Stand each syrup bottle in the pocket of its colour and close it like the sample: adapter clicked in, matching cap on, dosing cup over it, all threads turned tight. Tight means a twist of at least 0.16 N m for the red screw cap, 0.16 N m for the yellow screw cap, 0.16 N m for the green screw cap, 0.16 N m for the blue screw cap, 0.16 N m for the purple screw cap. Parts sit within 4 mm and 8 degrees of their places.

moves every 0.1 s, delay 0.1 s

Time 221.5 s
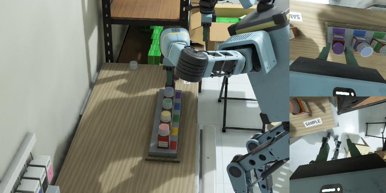C533 R570734728500600500512500599056e622680786 L525746652500600500485500401046e538684576

L500500500500451501500
L500500500500455500479
L500500500500472500500
hold
L500500500500499500500
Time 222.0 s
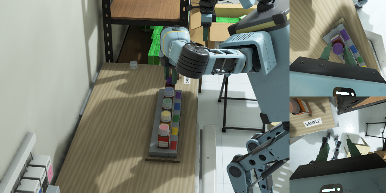C533 R570734728500600500512500599056e622680786 L525746652500600500561500421031e539682577

L500500500500504500500
L500500500500521500493
L500500500500539499504
L500500500500547499500
L500500500500549500500
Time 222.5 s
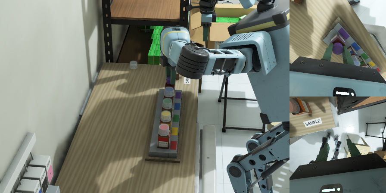C533 R570734728500600500512500599056e622680786 L525746652500600500526500403031e538683576

L500500500500549500500
L500500500500549500500
L500500501500549499500
L500500501500549499500
L500500501501549499500
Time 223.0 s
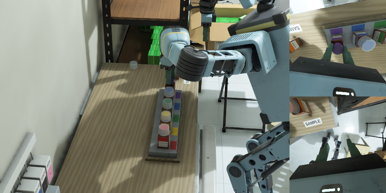C533 R570734728500600500512500599056e622680786 L525747652500600499445499417031e538684576

L500500501501546500500e499509497
L500500501501529500500
L501500501501511500500
L501500500
hold
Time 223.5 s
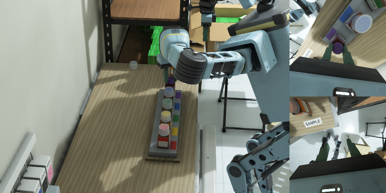C533 R570734728500600500512500599056e622680786 L525747652500600500407500464031e537687576

L501500500500501499515
hold
hold
hold
L499498500
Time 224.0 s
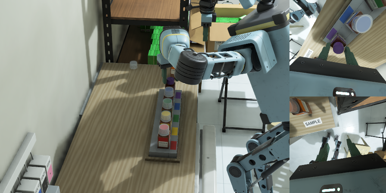C533 R570734728500600500512500599056e622680786 L525747652500600500406500465046e537687576

L499490500
L499483502499498500500
L494485512498487499500
L486492524496473498500
L479500535495460497500
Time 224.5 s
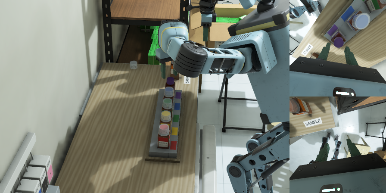C533 R571734728500600500512500599056e622680786 L522740657502600497416500446046e535677584

L475504543495452496505
L474507547496449495500
L474508548497449494503
L474509549499449493500e481511545
L474510550501448494504e478529533
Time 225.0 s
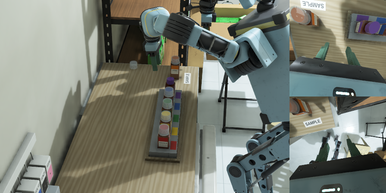C533 R570734728500600500512500599056e622680786 L509744683518598499495500400054e526669615

L473512550502448494500e480534527
L472512550504448494500e484531526
L471512551506448495500e488528523
L471513550506448495500e492524522
L470514549507448497500e495519521
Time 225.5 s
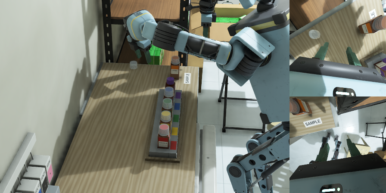C533 R570734728500600500512500599056e622680786 L496750709520595522575500434058e520683628

L470515546508451499500
L476513536507461499500e499510518
L483511524505472500500e497517509
L490506512503485501500e497514503
hold
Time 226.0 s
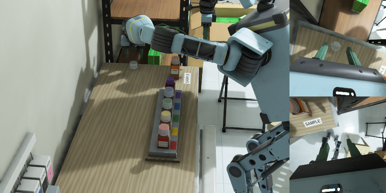C533 R570734728500600500512500599056e622680786 L484757729501592540600499500058e518692639

L499500499
hold
L500502499
L500511498
L500519497500500500497
